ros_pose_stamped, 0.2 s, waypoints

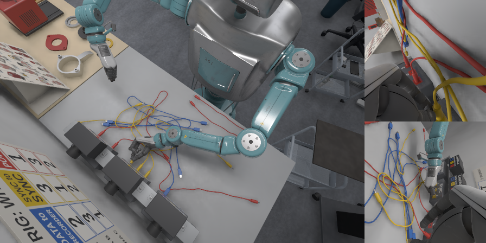R 483 -334 178, 29 -9 -95, 29 96 0, 12, tips 15 28 124, 15 66 125, 6 44 74. L 671 -50 41, 91 2 -41, 2 100 8, 0, tips 13 -41 123, 17 -52 126, 7 -44 70. Base. Camera 659 174 809, -31 -20 -93, -62 78 4
right_pose: {position: {x: 0.4832, y: -0.3336, z: 0.1783}, orientation: {x: 0.147, y: 0.977, z: -0.023, w: 0.153}}
right_gripper: {position: 0.0119}
right_thumb: {thumb_x: 0.0151, thumb_y: 0.0277, thumb_z: 0.1242}
right_index: {index_x: 0.0149, index_y: 0.0658, index_z: 0.1250}
right_middle: {middle_x: 0.0064, middle_y: 0.0436, middle_z: 0.0742}
left_pose: {position: {x: 0.6707, y: -0.0502, z: 0.0411}, orientation: {x: 0.029, y: 0.839, z: 0.031, w: 0.542}}
left_gripper: {position: 0.0000}
left_thumb: {thumb_x: 0.0130, thumb_y: -0.0411, thumb_z: 0.1233}
left_index: {index_x: 0.0166, index_y: -0.0519, index_z: 0.1256}
left_middle: {middle_x: 0.0066, middle_y: -0.0435, middle_z: 0.0701}
base: {forward: 0.0000, left: 0.0000, turn_left: 0.000}

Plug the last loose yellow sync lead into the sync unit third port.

right_pose: {position: {x: 0.4844, y: -0.3334, z: 0.1774}, orientation: {x: 0.144, y: 0.977, z: -0.023, w: 0.158}}
right_gripper: {position: 0.0127}
right_thumb: {thumb_x: 0.0149, thumb_y: 0.0273, thumb_z: 0.1241}
right_index: {index_x: 0.0148, index_y: 0.0653, index_z: 0.1249}
right_middle: {middle_x: 0.0062, middle_y: 0.0438, middle_z: 0.0728}
left_pose: {position: {x: 0.6751, y: -0.0492, z: 0.0411}, orientation: {x: 0.034, y: 0.839, z: 0.039, w: 0.541}}
left_thumb: {thumb_x: 0.0152, thumb_y: -0.0452, thumb_z: 0.1222}
left_index: {index_x: 0.0176, index_y: -0.0458, index_z: 0.1235}
left_middle: {middle_x: 0.0066, middle_y: -0.0435, middle_z: 0.0702}
base: {forward: 0.0002, left: 0.0000, turn_left: 0.000}
